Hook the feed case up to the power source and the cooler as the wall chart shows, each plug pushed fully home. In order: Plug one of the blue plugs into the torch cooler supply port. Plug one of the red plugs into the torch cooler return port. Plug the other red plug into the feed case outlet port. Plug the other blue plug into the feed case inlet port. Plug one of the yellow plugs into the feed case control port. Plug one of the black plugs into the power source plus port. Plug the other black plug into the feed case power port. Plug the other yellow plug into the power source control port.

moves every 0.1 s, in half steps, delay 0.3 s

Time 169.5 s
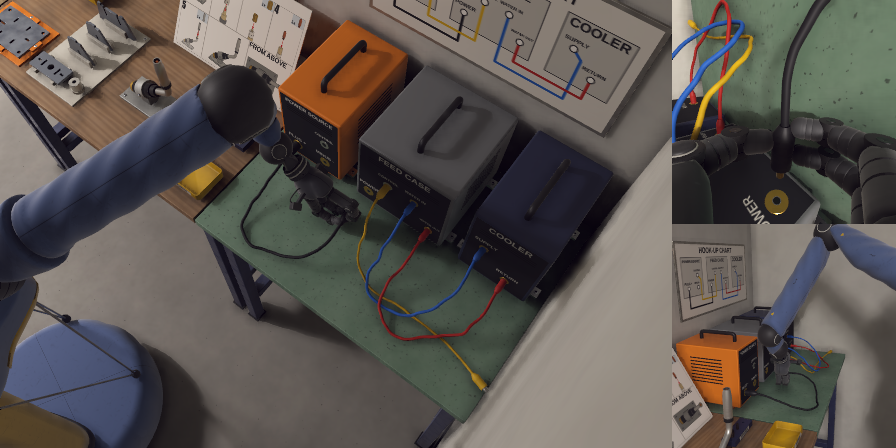C564 R504852430564570468441571537015t500479658i515515659m485518660e457700399

Rt500510495i500490495m500491495
R497496499t500511494i500489494m500490495
hold
Rt500511495
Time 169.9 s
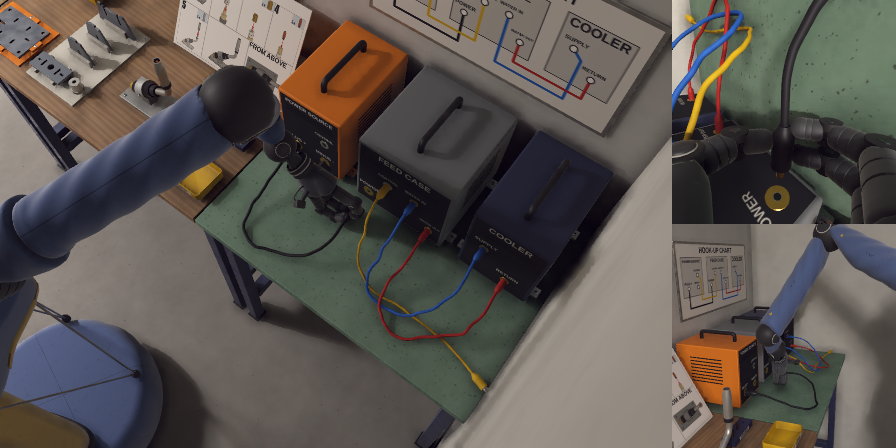C564 R505852432564570468440571538015t500479658i515515659m485518660e457701400

R499496496
hold
R497496497
hold
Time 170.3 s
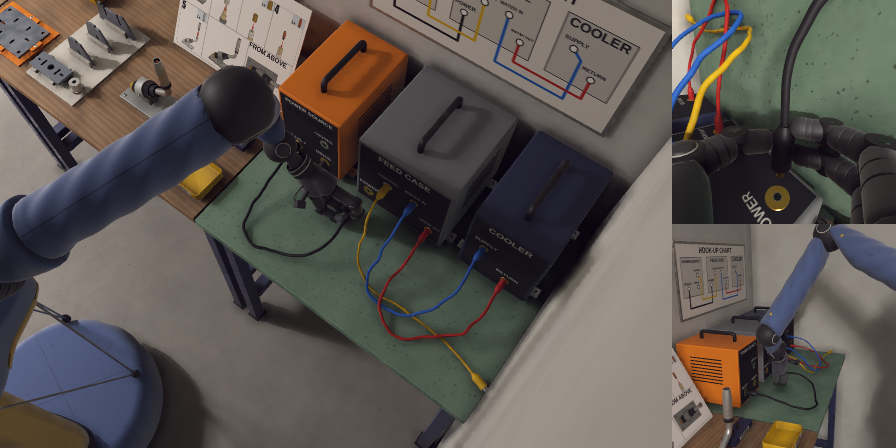C564 R505852431564570468440571538015t500479658i515515659m485518659e457701400

hold
R498496501
R499496504500502500500
R501496508
R503494508500502500500
R503494508
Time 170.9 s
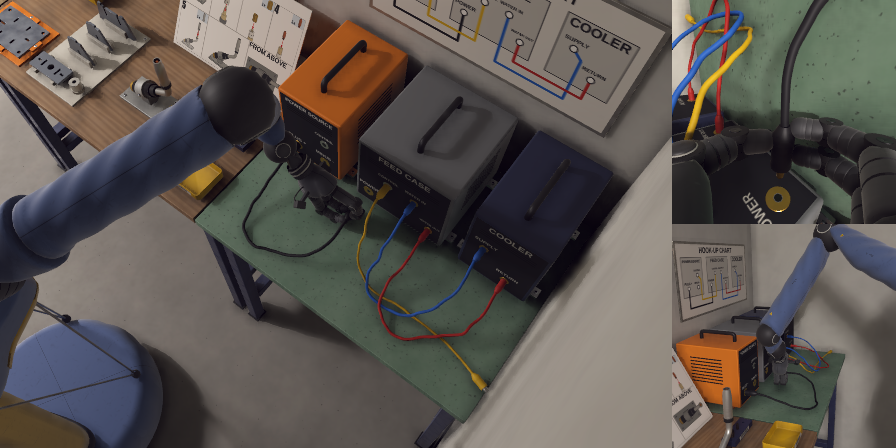C564 R506852431564570468440571538015t500479658i515515659m485518659e457701400

R501496508500502500500
R501496508
R501494510502502499500
R501494510
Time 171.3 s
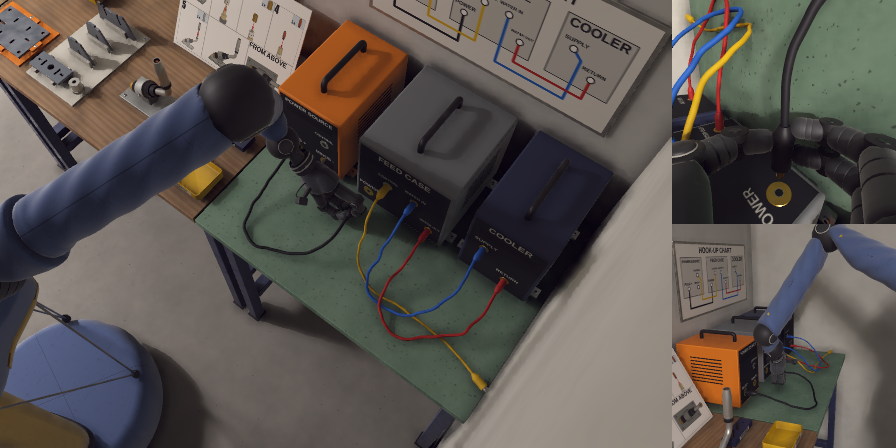C564 R507852433563570467441571539015t500479658i515515659m485518659e457701401

R501496508500502500500
R503496508
R503496508
R503494508
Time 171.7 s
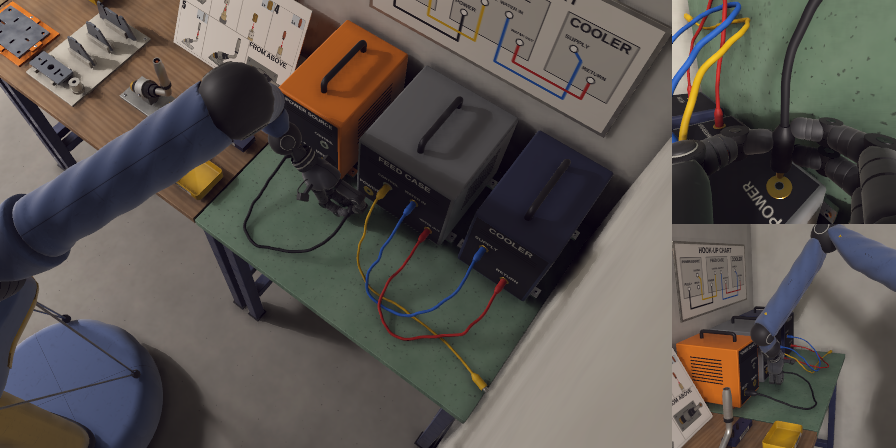C564 R507852436563571467442571540015t500479658i515515659m485518659e456701403

R504494507
R504496505
R504498505
R506498504
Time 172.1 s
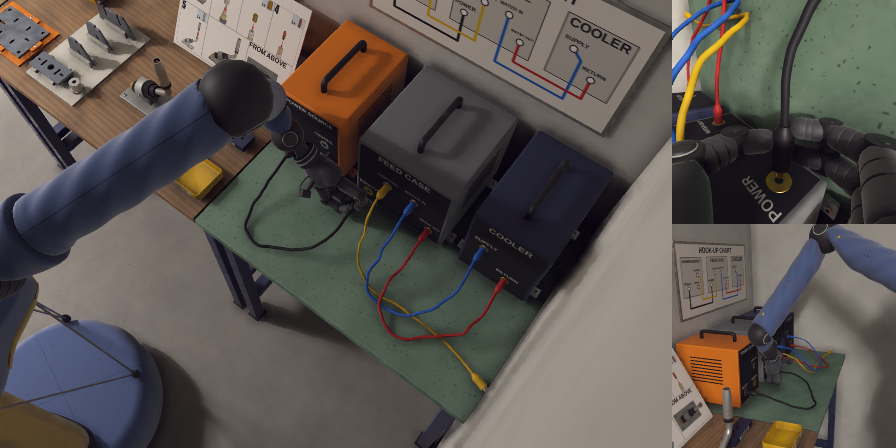C564 R508852438562571466442571540015t500479658i515515659m485518659e456702404

R505500503
R503498503
R504496505
R504496507
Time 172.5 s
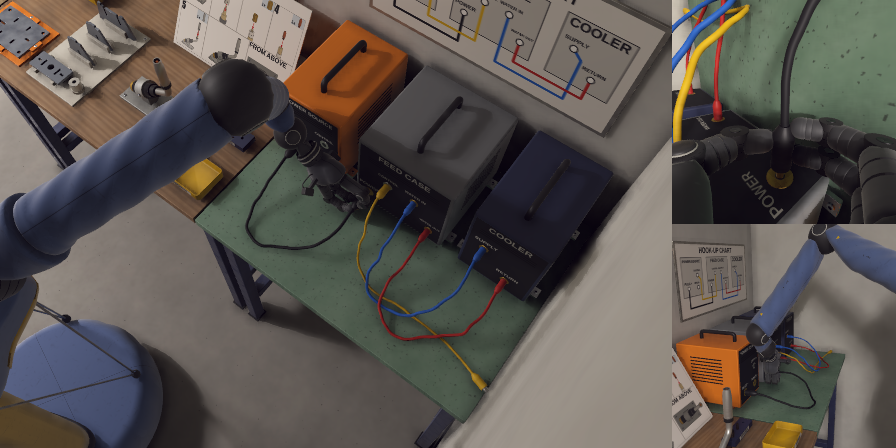C564 R510852439562571466442571540015t500479658i515515659m485518659e456703405

hold
hold
hold
R501496504t500512494i500488493m500489495
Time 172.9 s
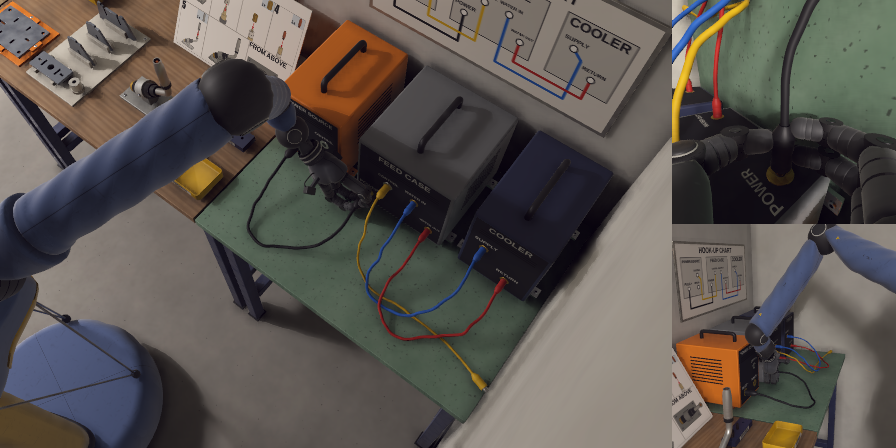C564 R511852440562571466442571540015t500479658i515515659m485518659e456703406

R504496507t500513494i500487493m500488495
R506496511
R508496512
R509496514
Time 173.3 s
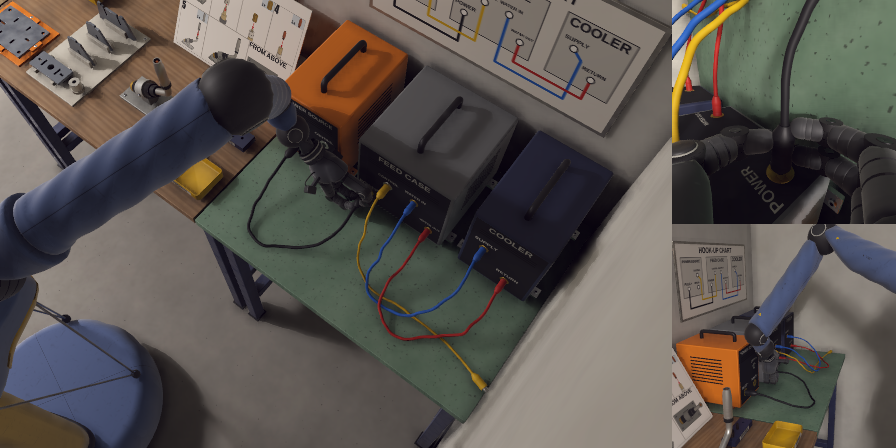C564 R511852441562571466442571540015t500479658i515515659m485518659e456703406

R509496516t500514492i500489495
R509496516
R508496512
R507496508
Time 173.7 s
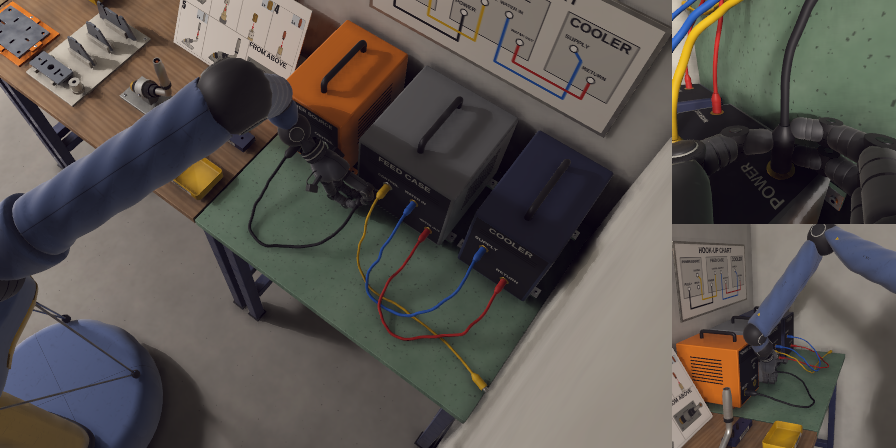C564 R512852442562571466442571540014t500479658i515515659m485518659e455704407

R504496505
hold
R504496505
hold
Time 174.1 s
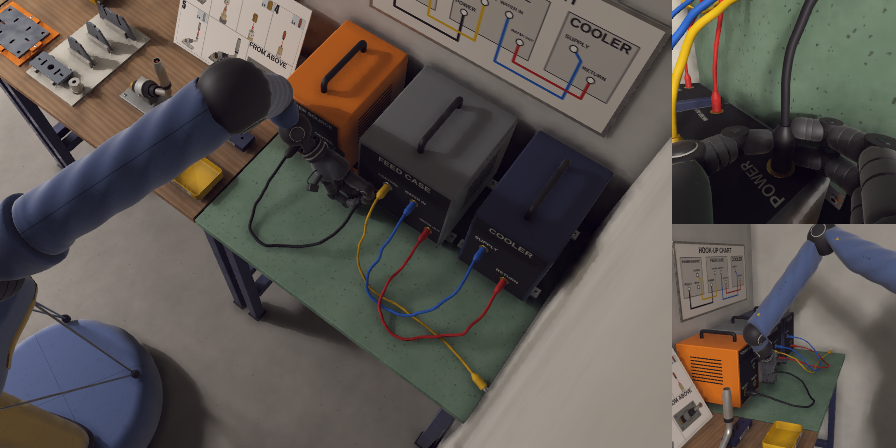C564 R512852442563571467441571540014t500480657i515515659m485518659e455704407

hold
R501496504t500507497i500494498m500494498
R498496501t500499500i500499500m500499500
Rt500499500i500501500m500501500
Rt500498500i500503500m500503500
R500496500t500497500i500504500m500504500
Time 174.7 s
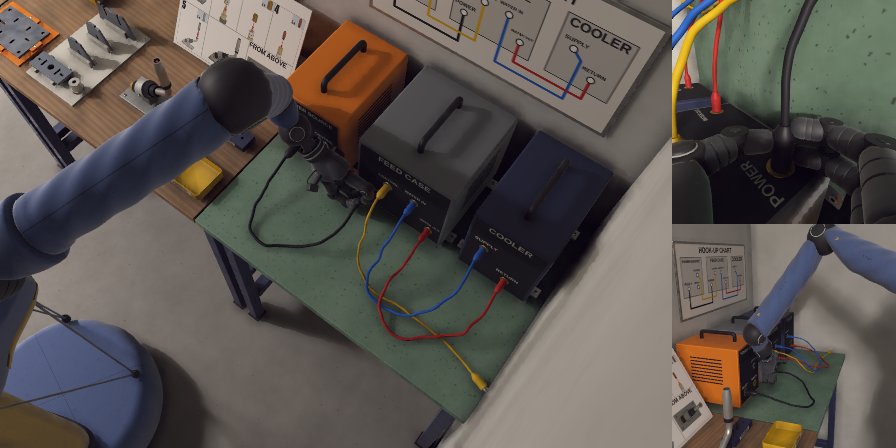C564 R512852442562571467441571540015t500479658i515515659m485518660e456704407

R495494497t500492502i500511500m500508500
R476484491t500492500i500512500m500508500
R454470484500502500500t500496500i500509500
R443458475503508501500i500503500
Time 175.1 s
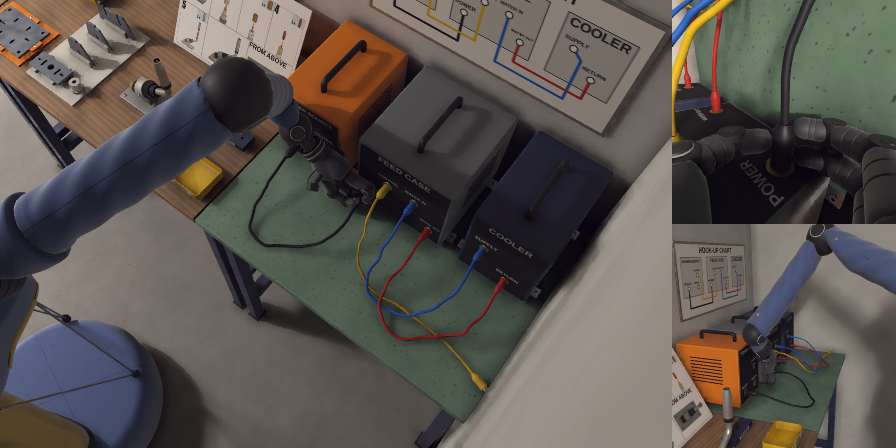C564 R513852442562571466442571540022t500476658i515519660m485521660e455704407

R442450471506514504500
R443438462509528509500
R444428453515542512500e494450439
R453426448517550513500e489442434
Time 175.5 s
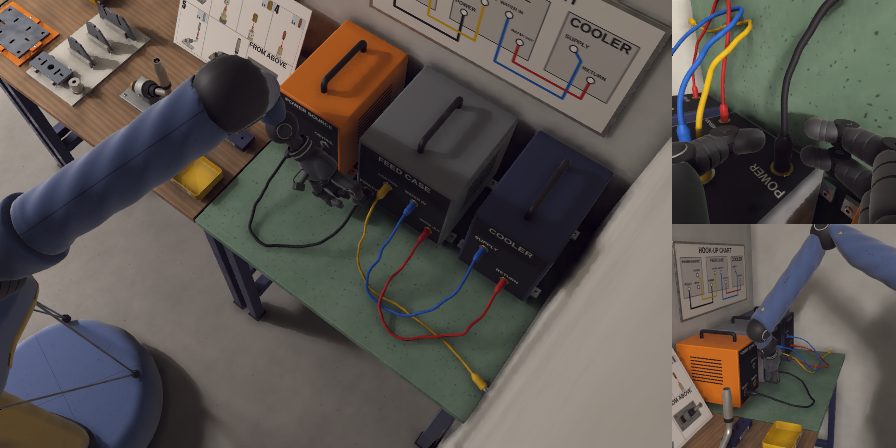C564 R503846438561572465443570543036t500470658i515529660m485528660e455699404

R467428444517550513500e491448423
R500442430519550513500e488448420
R535460415520550508500e482448426
R565478409518546504500e497476421
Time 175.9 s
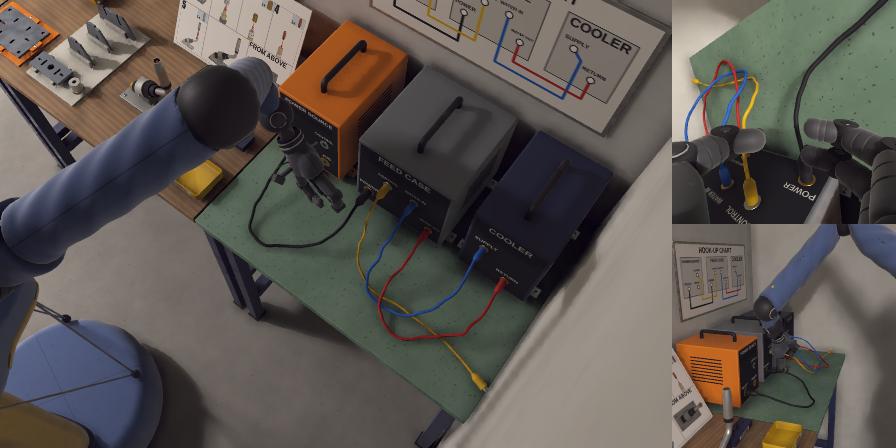C564 R492831428543580459454559567036t500470658i515528660m485528660e453687389

R580494410517538501500e521512411
R588504410516534497500e532530405
R587504412516532497500e529534410
R585502413516532497500
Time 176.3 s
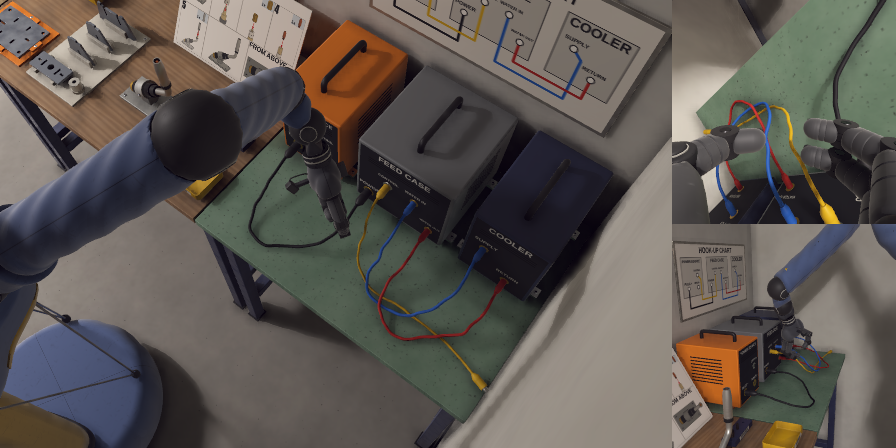C564 R501825410525588460478545587035t500470658i515528660m485528660e450676369

R585500413515532495500
R585502413515532495500
R585502413515532495500
R585502413515532495500e514538447
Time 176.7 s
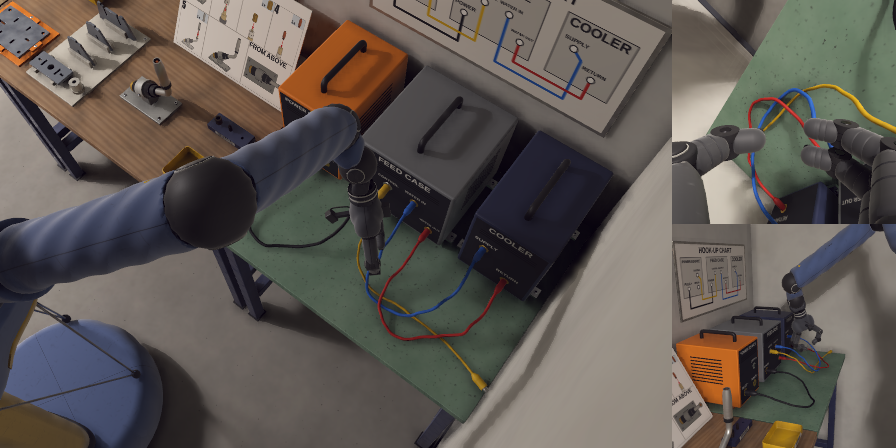C564 R521826391516593467502533594035t500470658i515528660m485528660e455682347

R585502413515532495500
R585500413515532495500
R585502413515532495500
R586502410515532495500
